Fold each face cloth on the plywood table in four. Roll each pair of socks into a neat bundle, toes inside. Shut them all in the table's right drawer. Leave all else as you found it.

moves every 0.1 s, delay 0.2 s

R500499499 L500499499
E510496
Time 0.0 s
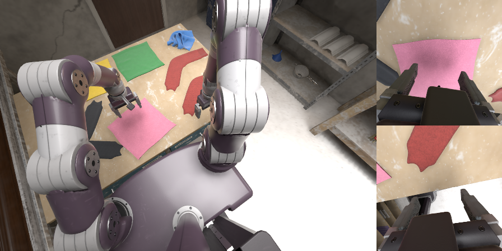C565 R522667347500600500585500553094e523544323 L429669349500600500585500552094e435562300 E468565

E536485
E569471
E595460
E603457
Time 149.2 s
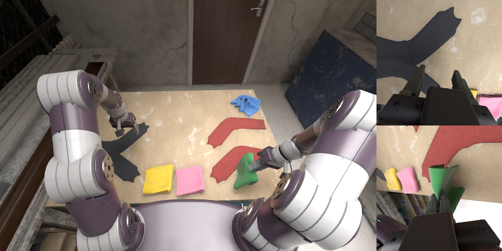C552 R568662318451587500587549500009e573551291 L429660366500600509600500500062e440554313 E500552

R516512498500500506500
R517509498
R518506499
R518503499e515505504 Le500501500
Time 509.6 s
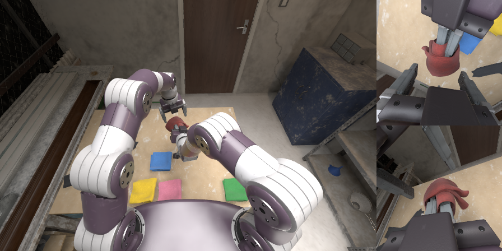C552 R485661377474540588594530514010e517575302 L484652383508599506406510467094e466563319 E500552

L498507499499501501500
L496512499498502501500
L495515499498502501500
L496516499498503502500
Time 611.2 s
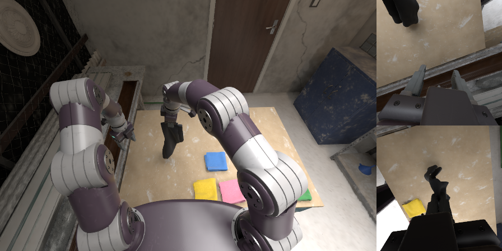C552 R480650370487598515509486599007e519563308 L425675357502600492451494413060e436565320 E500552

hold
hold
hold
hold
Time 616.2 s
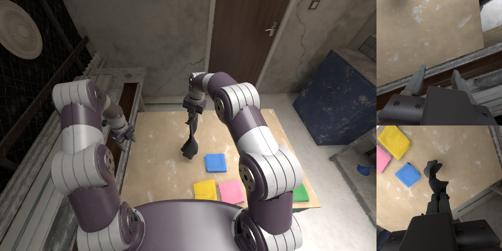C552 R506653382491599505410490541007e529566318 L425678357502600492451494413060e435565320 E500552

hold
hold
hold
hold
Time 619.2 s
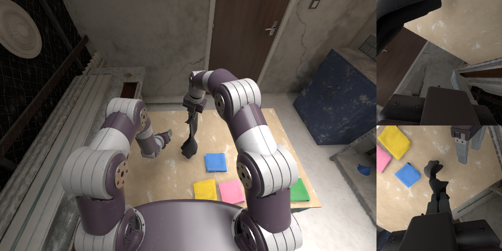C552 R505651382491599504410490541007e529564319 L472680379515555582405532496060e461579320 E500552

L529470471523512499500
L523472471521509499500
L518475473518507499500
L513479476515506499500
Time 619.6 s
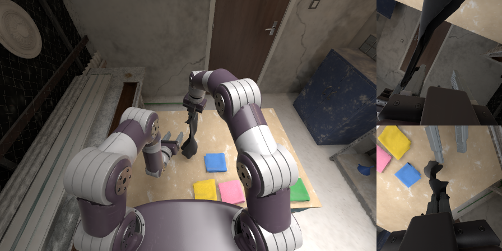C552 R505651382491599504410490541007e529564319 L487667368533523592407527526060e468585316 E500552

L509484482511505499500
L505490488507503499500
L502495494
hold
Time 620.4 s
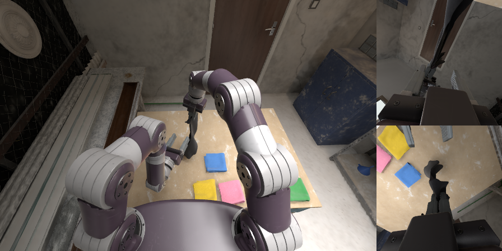C552 R505651382491599504410490541007e529564319 L493657357541500591411521541060e472589313 E500552

R498499493 L508499515
R498499493 L508499517
R497499492 L509499517
R497499492 L509499517
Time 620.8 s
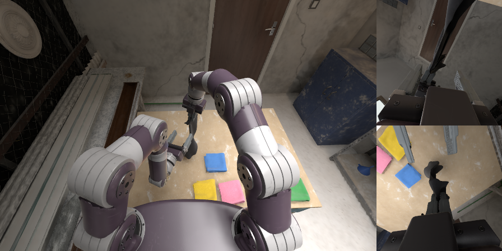C552 R505651380491599505410490541007e528563318 L496657363542500591411521541076e473589313 E500552

R497499492 L509499517
R498499493 L509499517
R498499493 L508499516
R498499494 L507499512
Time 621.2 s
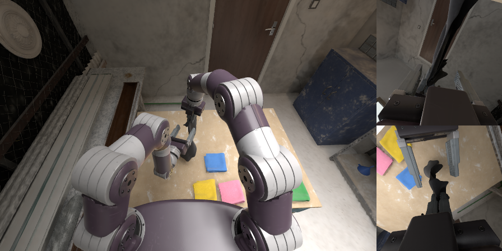C552 R503651377491599505410490541007e528561316 L500657371541500591411521541076e474589315 E500552

R498499495 L505498508
L502499504
hold
hold
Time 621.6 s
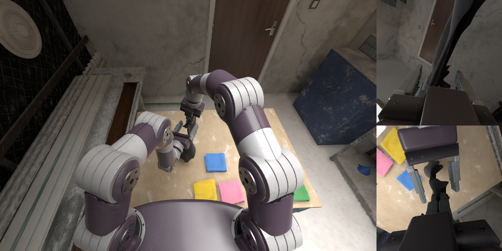C552 R502651375491599505410490541007e527560315 L503657377542500591411521541076e475589316 E500552

hold
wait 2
R500500498
hold
hold
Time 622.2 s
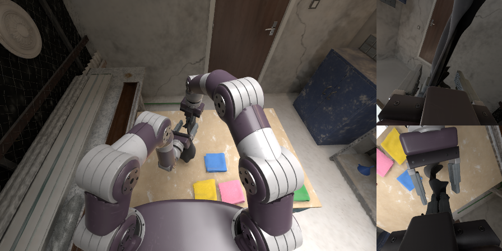C552 R502651375491599504410490541007e527560315 L503657378541500591411521540076e475589316 E500552

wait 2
L502500502500500500460
L503500504
L502500503
hold
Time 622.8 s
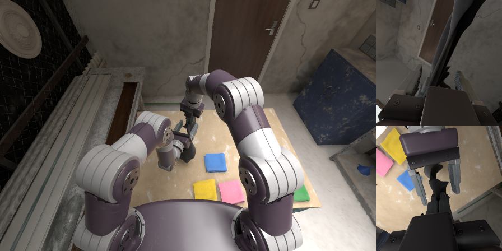C552 R502652375491599504410490541007e527560315 L503657378541500591411521540062e475589316 E500552

hold
hold
hold
hold
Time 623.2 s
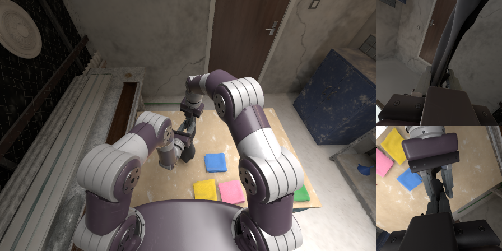C552 R502652375491599504410490541007e527560315 L504657379541500591411521540036e476589316 E500552

hold
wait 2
L500499499501500500490
L500499498501500500490
L500499498500500500490
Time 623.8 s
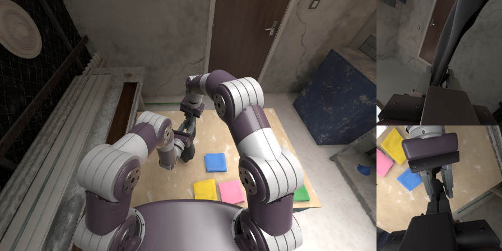C552 R502652375491599504410490541007e527560315 L504657379541500591411521540036e476589316 E500552

L500499499500500500490
L500499499500500500490
L499499499500500500492
R501499498 L499499500500500500493
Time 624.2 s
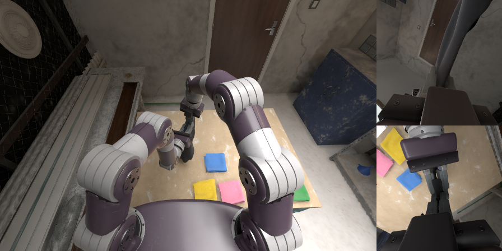C552 R502652375490599505410489541008e527560315 L504657379542500591411521541017e476590316 E500552

L498499500500500500494
L498500500500500500494
L498500500500499500494
hold
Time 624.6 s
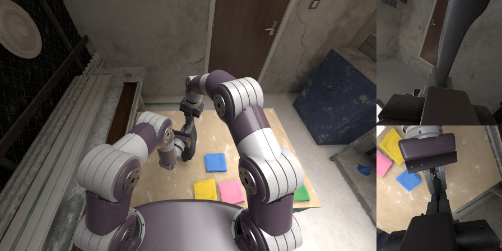C552 R502652376490599505410489542008e527560315 L504657379542500591411521541011e476589316 E500552

hold
hold
hold
hold
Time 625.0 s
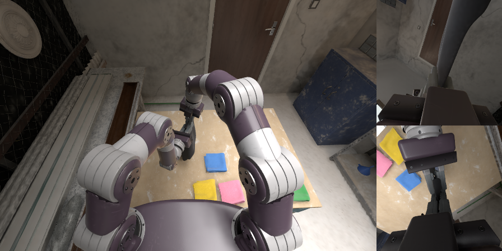C552 R502652376490599505410489542008e527560315 L504657379542500591411520541011e476590316 E500552

hold
hold
hold
hold
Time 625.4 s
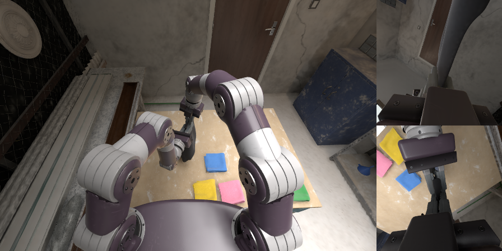C552 R502652376490599505410489542008e527560315 L504657379542500591411520541011e476590316 E500552

hold
hold
hold
hold
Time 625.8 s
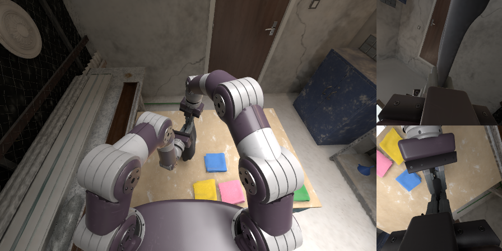C552 R502652376490599505410489542008e527560315 L504657379542500591411520541011e476590316 E500552

hold
hold
hold
hold
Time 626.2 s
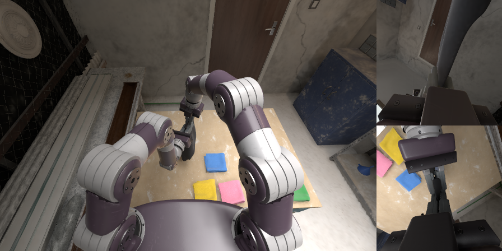C552 R502652376490599505410489542008e527560315 L504657379542500591411520541011e476590316 E500552

hold
hold
hold
hold
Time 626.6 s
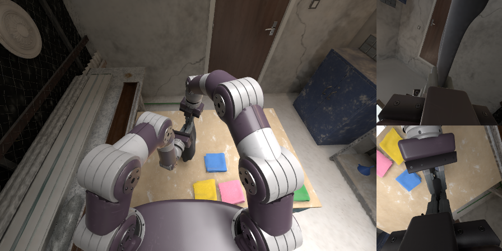C552 R502652376490599505410489542008e527560315 L504657379542500591411520541011e476590316 E500552

hold
R502499497499500499532
hold
hold
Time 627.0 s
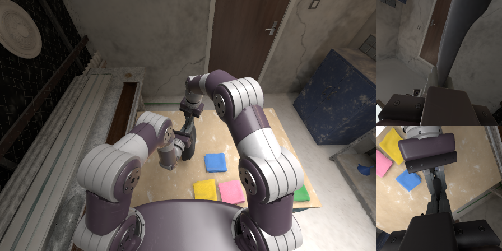C552 R502652376490599505410489542008e527560315 L504657379542500591411520541011e476590316 E500552

hold
hold
hold
hold
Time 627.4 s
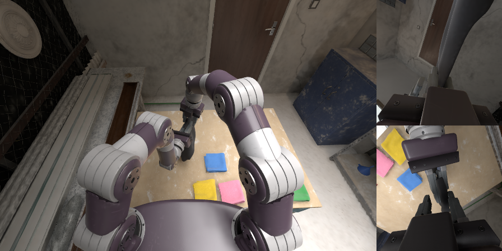C552 R502652375491599504410490542040e527560315 L504657379541500591411521540011e476590316 E500552

hold
hold
R503493497
R507486495501500501500
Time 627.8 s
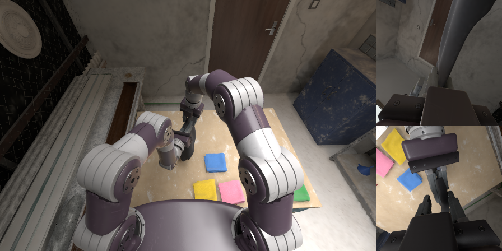C552 R502652375491599504410490542040e527560315 L504657379541500591411521540011e476590316 E500552

R513479493502502506500
R519476490502503510500
R524481490501504510500
R526491492500505508500
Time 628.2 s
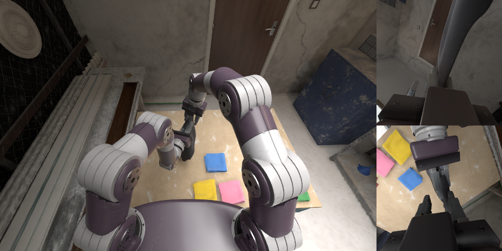C552 R505647373487599506411486543040e531556311 L504657379541500591411521541011e476590316 E500552

R528499494499506507500 L500499499
R529504494499506506500
R531507494498506505500
R532508494498506504500
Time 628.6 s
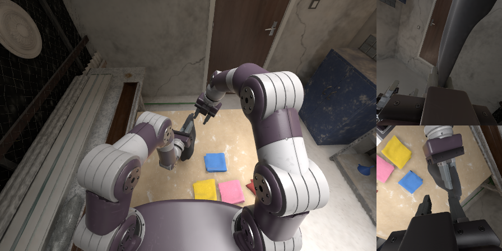C552 R516642371474596508417474549040e540550307 L504657379541500591411521541011e475590317 E500552

R532508494498507504500
R532508493498507504500
R531508492497507503500
R531507492496507502500
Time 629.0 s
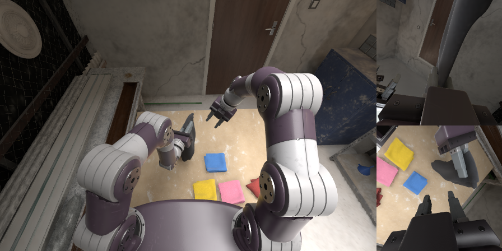C552 R530645368468594509424469557040e548551306 L504657379541500591411521541011e475590316 E500552

R530507491496507502500
R529507491496507502500
R524505493497505501500
R517503495498503500500
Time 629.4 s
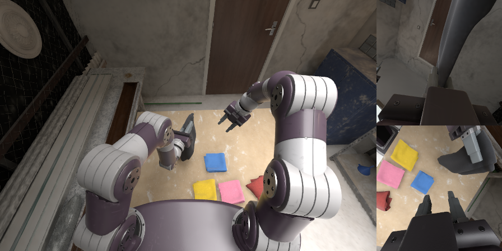C552 R544649365464593508432468566040e555552307 L504657379541500591411521541011e475590317 E500552

R508502496499502500500
hold
R499499499
hold
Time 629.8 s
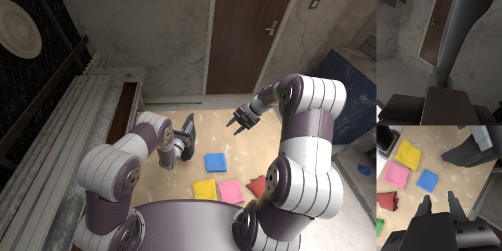C552 R552651363463592507437469571040e559553307 L504657379541500591411521540011e475590317 E500552

hold
hold
hold
R498499499
hold
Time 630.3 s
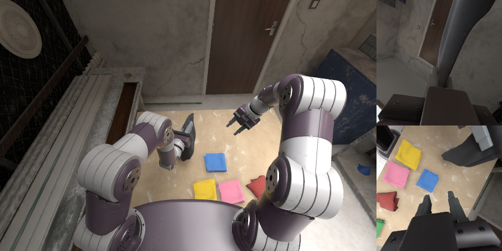C552 R552651363463593507437470571040e559554307 L504657379541500591411521540011e475590317 E500552

hold
hold
hold
L499499499497500494500
L499499499494500487500
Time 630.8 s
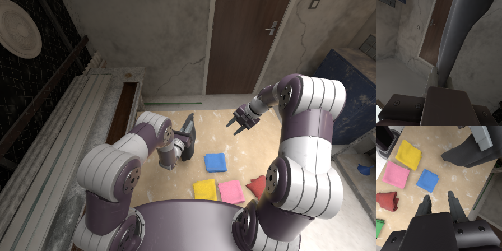C552 R552651363463593507437470571040e559554307 L504657379541500591411521540011e475590317 E500552

L499499499492500480500
L499499499489500475500
L499499499488500473500
L500499499488500473500
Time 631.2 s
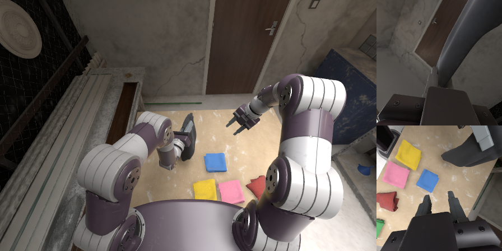C552 R552651363463593507437470571040e559554307 L504657379541500591419545537011e475590317 E500552

L500499498488500472500
L499499498488500472500
L499499499488500472500
L499499499488500472500
